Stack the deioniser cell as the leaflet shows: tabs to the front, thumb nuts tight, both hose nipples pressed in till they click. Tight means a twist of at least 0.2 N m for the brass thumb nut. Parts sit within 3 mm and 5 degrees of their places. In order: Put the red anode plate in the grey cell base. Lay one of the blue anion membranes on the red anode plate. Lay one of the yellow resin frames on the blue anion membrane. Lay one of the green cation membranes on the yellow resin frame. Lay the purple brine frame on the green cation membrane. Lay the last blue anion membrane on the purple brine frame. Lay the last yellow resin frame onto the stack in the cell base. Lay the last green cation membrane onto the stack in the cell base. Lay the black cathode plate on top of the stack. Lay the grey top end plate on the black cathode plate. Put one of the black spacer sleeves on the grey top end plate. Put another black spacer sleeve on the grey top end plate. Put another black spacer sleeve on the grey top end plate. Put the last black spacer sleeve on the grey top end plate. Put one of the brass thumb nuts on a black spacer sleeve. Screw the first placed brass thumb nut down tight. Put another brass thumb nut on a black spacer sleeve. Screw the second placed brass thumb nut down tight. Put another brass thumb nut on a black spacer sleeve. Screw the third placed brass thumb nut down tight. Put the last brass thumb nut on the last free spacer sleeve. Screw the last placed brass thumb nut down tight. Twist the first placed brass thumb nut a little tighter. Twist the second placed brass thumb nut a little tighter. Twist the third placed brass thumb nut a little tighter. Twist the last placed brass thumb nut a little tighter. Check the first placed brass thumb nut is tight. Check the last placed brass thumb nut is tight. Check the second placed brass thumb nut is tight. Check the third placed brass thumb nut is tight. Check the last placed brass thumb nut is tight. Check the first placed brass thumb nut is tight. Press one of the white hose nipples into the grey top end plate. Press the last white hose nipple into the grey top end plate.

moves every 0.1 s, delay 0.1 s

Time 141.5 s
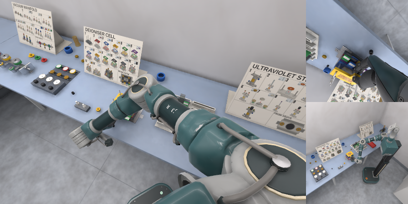C555 R454657345541498591493600505002t514537624i524553626m505554625r490543556l478542551e497588319 E473555

R500503499
hold
R498499499t508540478m503488493
hold
hold
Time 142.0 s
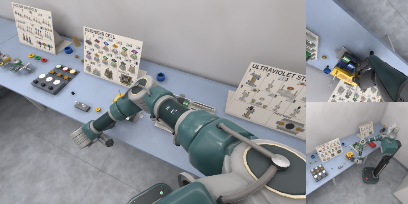C555 R454658345540498591494600505002t514537624i524552626m504554625r490543556l478542551e497588319 E473555

Ri493475486m501486492
hold
hold
R500498499500500500500t506529487i495482491m501489495
R499497499t502509498i499494498m501497499
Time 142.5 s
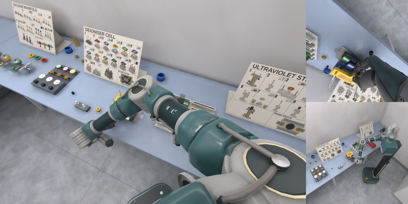C555 R454658345541498591493600505002t514537624i523552626m503554625r490543556l478542551e497588319 E473555

R499497499t500499500i500501500m500501500
R499497498t500499500i500502500m500501500
R499498495t500499499i500502500m499502500
R497498492t500499499i499502500m500503500
R495499488t500495499i499507499m500507499r500499502l500499501
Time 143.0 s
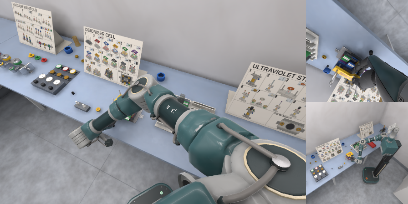C555 R453657344541499591493600504008t514533624i525556626m504557625r490543556l478542551e497588319 E473555

R493499485t501495500i499511499m501509500r500498504l500499503e496508493
R493500484t501497500i499510498m502505500r500499503l500498503e497511492
R494500485t501500500i500505499m501501500r500499506l501498506e497510492
Ri500499500m501498500l501499504e498506495
R499500496m501499500
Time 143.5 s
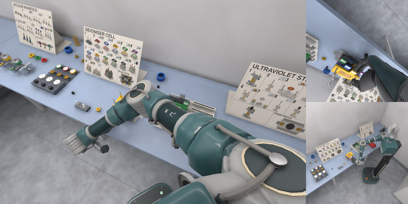C555 R451657338540499591493600504020t515530624i524566625m505564625r490541562l478539557e496592316 E473555

Rr500500502l501500502
Rr500500502
R500499499l500500502
Rr500500502
Rl500500501
Rr500499501
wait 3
R500500500
hold
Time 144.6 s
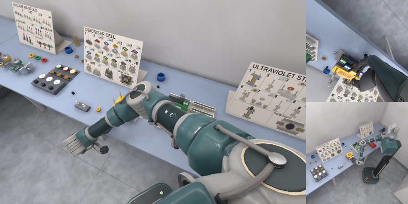C555 R451657338541499591493600505019t515530624i523564625m506563625r490540566l478539560e496592316 E473555

hold
hold
R507495496496500501500t500498500i500502500m500503500
R514490493492500503500
R522484491487499505500m500502500
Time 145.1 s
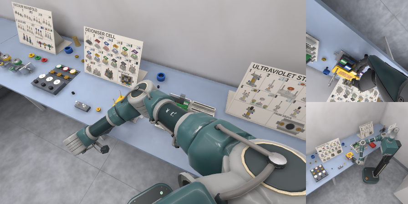C555 R453655337540504591492600499022t515529624i523565625m506565625r490540566l478539560e500590319 E473555

R526481489484499507500
R530479488483500507500
R531478487482500507500
R531477487481500507500
R531477487481500508500
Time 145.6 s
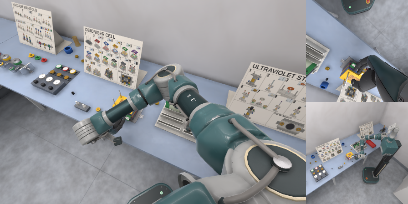C555 R467646331536536586480593470023t515528624i523566625m506566625r490540566l478539560e522584331 E473555

R532479489481500508500
R533480491481500507500
R535482495481500507500
R537484498481500507500e562484498
R540488503481500507500e566481493
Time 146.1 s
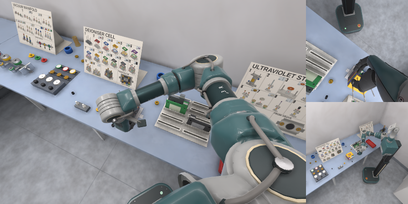C555 R484638327529566570469575442023t515528624i523566625m506566625r490540566l478539560e550577333 E473555

R542491508481499507500
R546495515481499507500
R549498521481500507500
R552501525481500507500
R553502527481500507500
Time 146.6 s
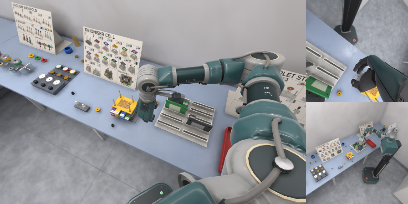C555 R506637334518588544462548421023t515528624i523566625m506566625r490540566l478539560e582568323 E473555

R553503527481499508500
R552503527482499508500
R548503525483499507500
R543503522485499506500
R536502519487499505500
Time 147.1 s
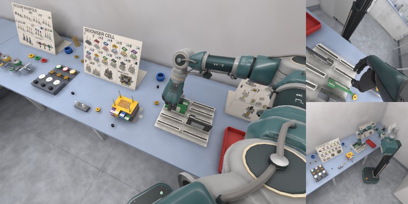C555 R530639347506599516459516410023t515528624i523566625m506566625r490540566l478539560e594565314 E473555

R531502516489499504500
R524501512491500502500
R518501508494500502500
R511500504496500501500
R507500502
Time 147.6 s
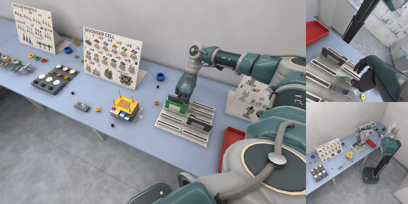C555 R542640352500600501458501409023t515528624i523566625m506566625r490540566l478539560e593566314 E473555

R503500501499500500500
hold
hold
R499499498
hold
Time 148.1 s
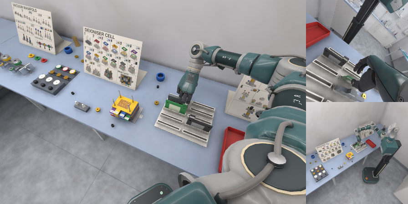C555 R542640353500600500459500409023t515528624i523566625m506566625r490540566l478539560e593566314 E473555

hold
hold
R500509498
R499519497
R499523497e493505506
R499519498e493505506
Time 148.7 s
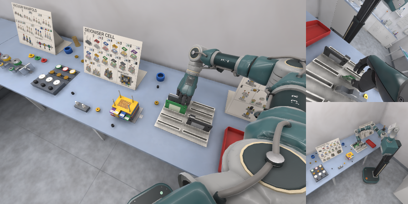C555 R542645353500600500458500409023t515528624i523566625m506566625r490540566l478539560e592567315 E473555

R499515499
R500514498
R500509498
hold
hold
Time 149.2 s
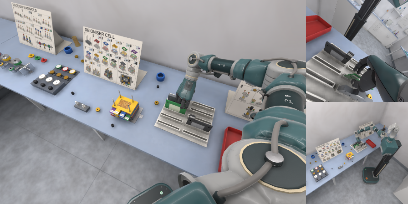C555 R542651352500600500458500409023t515528624i523566625m506566625r490540566l478539560e590569316 E473555

R499499499500499499500
hold
R499499499500500500500
hold
Rt500502500i500499500m500497500
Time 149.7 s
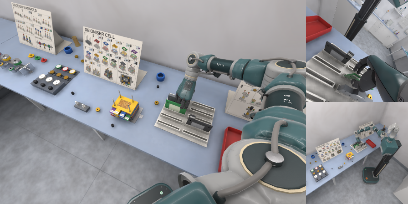C555 R542651353500600500459500409023t515528624i523566625m506566625r490540566l478539560e590569316 E473555

Rt500505500i500496500m500495500
Rm500495500
Rt500504500i500496500m500495500
Rt500503500i500496500m500495500
Rt500503500i500496500m500495500
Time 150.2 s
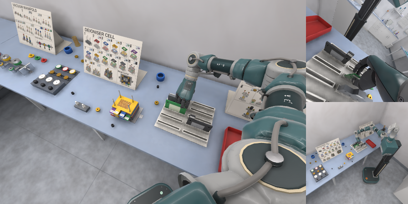C555 R542651353500600500459500409012t515533624i524561625m506559625r490540566l478539560e590569316 E473555

Rt500503500i500496500m500495500
Rt500504500i500496500m500495500
Rt500504500i500496500m500495500
Rt500499500i500496500m500499499
Ri500496500m500500499
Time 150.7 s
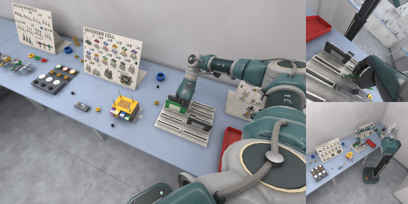C555 R542651353500600500459500409004t515536625i524555625m507554626r490540566l478539560e590569316 E473555

Rt500501499m500498499
Rt501517494i498494497m499491496r500501498l501500499
Rt504531487i497487494m498484492r500500497l501500497
R500498499t506540478i496482490m498480488
R500489498m497480488r500500497
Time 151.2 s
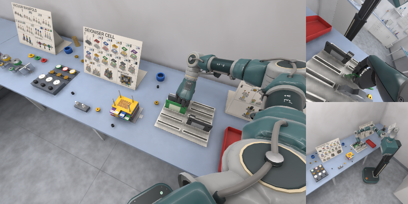C555 R542651353500600500459500409000t516538624i523553625m509553625r490540564l479539557e590569316 E473555

R500476498t505538479r500500497l501500498
R500463498i498482491l501500498
R500455499m498479487r500500497l500500498
R499451499l500500498
R498449498
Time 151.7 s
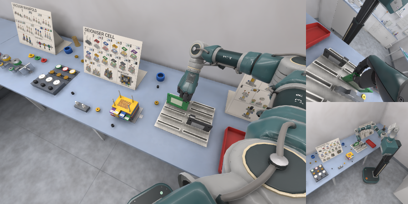C555 R542634353500600500459500409000t515539624i522553625m506552625r490540560l479540554e594564314 E473555

R492451496504501499500r500501497l500501498
R484458494508501497500
R474475492513500494500
R467492491516500492500t505537479r500501499l500501499
R463504491518500492500
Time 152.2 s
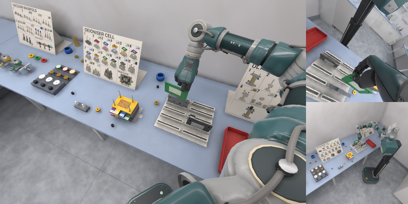C555 R534618351507598516459518410000t515539624i522553625m506552625r490541557l478541552e596559313 E473555

R463507491519500492500
R463507490519500492500r500501499l500501499
R463507490519500492500e481502516
R463508490519500492500
R463508490519500492500
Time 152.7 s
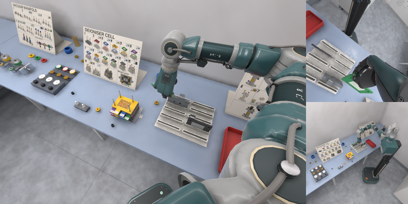C555 R516622348521586547464551422000t515539624i522553625m506552625r490542556l478542551e587561320 E473555

R463509490519500491500
R464509490519500491500
R464509491519500492500
R464509491519500492500
R463509491519500492500
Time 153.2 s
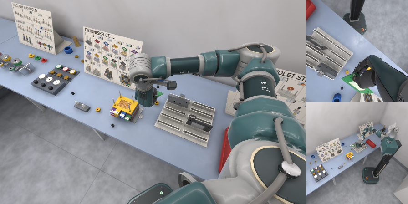C555 R499626345532563571474578443000t515539624i522553625m506552625r490542556l478542551e566567331 E473555

R463509490520500491500t504536480r499501500e442510515
R464509491520500491500
R464509491519500491500e438506507
R464510491518500492500e435499503
R465509492519500492500e431491499
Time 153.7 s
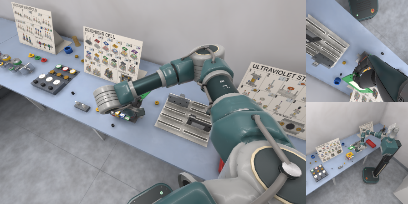C555 R482629342540531586487595472000t515539624i522553625m506552625r490543556l478542551e535571336 E473555

R468509493518500492500e436490495
R471509493516500493500e442495490
R475510494513500494500e454502488
R480511495511499495500e467509488
R488513496
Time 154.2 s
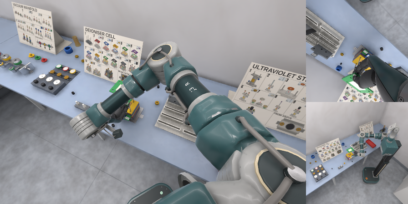C555 R469633340542503591499600498000t514539624i522553625m506552625r490543556l478542551e509570331 E473555

R495513497503500499500
R499510499
R500507499500500500500
R500503499
hold
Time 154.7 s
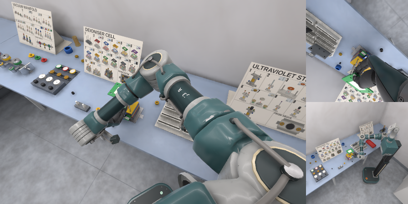C555 R467638339542500591500600500000t514539624i522553625m506552625r489543556l478542551e507574329 E473555

hold
hold
Rt503536480i498482491m499479486
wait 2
R500505498500500498500
R500511498499500495500
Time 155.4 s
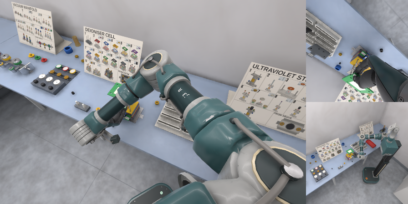C555 R467638340542500591500600500000t514539623i520554625m506552625r489543556l478542551e506574329 E473555

R499514497498499494500
R499513497498499496500
R500512498499500498500
R500511499
R500511499
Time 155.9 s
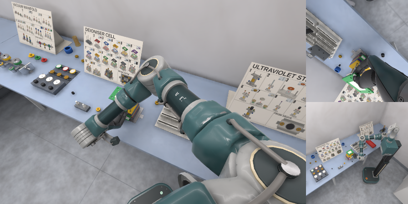C555 R467644339541500591506600497000t514539623i520554625m506552625r489543556l478542551e504578327 E473555

R500511498
R500507499
R499502499
hold
hold
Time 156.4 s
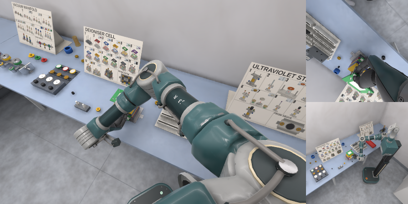C555 R467648339541500591506600497000t514539623i520553625m506552625r490543556l478542551e504580326 E473555

hold
R499500499
R499503499t502536480m499478485
R500505498500500499500
R500506498
R500505498
R499505499
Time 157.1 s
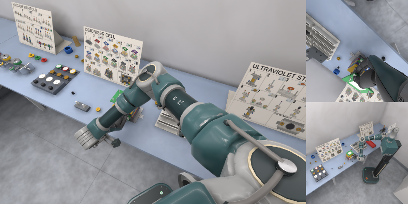C555 R467650339541500591507600497000t513539623i520553625m506552625r489543556l478542551e503582325 E473555

R500505499
R500506499
R500506499
R499505499
R499505499
